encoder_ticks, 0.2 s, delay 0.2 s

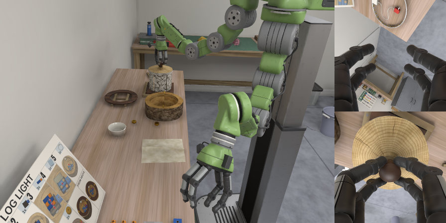R joints 50 36 12 68 109 161 131, 424 -613 202, -1 0 -100, 29 -96 0, 9, tips 19 -12 144, 18 13 144, -18 12 144, -18 -13 144. L joints 53 -4 44 89 143 113 106, 405 619 253, 36 47 -81, -87 -14 -47, 51, tips 18 33 147, 18 -33 147, -18 -33 147, -18 33 147. Torso joints 831. Base. Camera 549 1101 779, -9 -87 -48, -100 9 3
2622,2463,2187,2825,3286,3875,3542,9,19,-12,144,18,13,144,-18,12,144,-18,-13,144,2648,2004,2544,3062,3678,3337,3250,51,18,33,147,18,-33,147,-18,-33,147,-18,33,147,831,0,0,2048

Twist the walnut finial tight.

2621,2445,2229,2796,3302,3858,3583,0,19,-6,141,18,3,140,-18,2,140,-18,-3,140,2648,2004,2543,3061,3678,3336,3250,51,18,33,147,18,-33,147,-18,-33,147,-18,33,147,831,0,0,2048
